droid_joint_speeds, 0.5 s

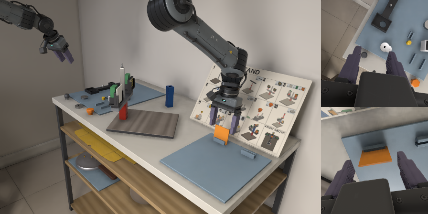R joints -8 20 26 59 -41 -57 30, 258 -511 80, -5 2 -100, -34 -94 0, 81. L joints -41 16 0 114 -5 -40 19, 289 300 218, 53 0 -85, 0 -100 0, 48. Torso joints 761. Base. Camera -615 -669 511, 83 40 -39, 45 -89 4

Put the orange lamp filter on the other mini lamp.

[0.02, 0.01, -0.03, -0.06, 0.03, 0.04, -0.04, 0.57, 0.00, 0.00, 0.00, 0.00, 0.00, 0.00, 0.00, 0.49, 0.000, 0.000, 0.000, 0.000]
